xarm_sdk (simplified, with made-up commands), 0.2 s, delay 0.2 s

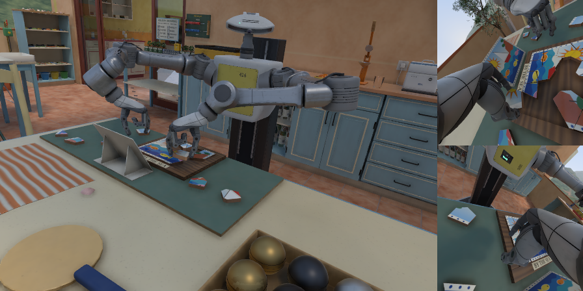R 597 -128 71, -5 4 -100, -81 59 7, 28, tips 14 20 134, 16 82 135, 7 47 80, -11 43 71. L 643 139 83, 6 -6 -100, -65 76 -8, 31, tips 13 -16 134, 16 -80 135, 7 -48 68, -11 -46 60. Base. Camera 1250 690 444, -77 -52 -37, -58 81 8
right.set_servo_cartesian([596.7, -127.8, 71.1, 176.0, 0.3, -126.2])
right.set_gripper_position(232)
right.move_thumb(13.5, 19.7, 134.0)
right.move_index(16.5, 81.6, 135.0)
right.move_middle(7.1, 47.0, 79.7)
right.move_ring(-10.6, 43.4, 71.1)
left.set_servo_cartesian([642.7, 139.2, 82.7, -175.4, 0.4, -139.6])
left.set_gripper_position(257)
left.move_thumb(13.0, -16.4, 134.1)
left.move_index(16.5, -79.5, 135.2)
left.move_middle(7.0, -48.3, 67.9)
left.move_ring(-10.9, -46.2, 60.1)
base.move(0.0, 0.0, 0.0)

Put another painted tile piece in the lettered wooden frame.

right.set_servo_cartesian([651.6, -209.4, 61.7, 178.1, 0.3, -135.7])
right.set_gripper_position(234)
right.move_thumb(13.4, 19.8, 134.0)
right.move_index(16.5, 81.7, 135.0)
right.move_middle(7.1, 46.9, 79.2)
right.move_ring(-10.6, 43.3, 70.4)
left.set_servo_cartesian([566.2, 48.5, 79.0, -173.1, -0.5, -160.2])
left.set_gripper_position(130)
left.move_thumb(13.9, -27.1, 133.0)
left.move_index(17.4, -70.0, 133.5)
left.move_middle(7.0, -48.1, 67.7)
left.move_ring(-11.3, -46.9, 60.2)
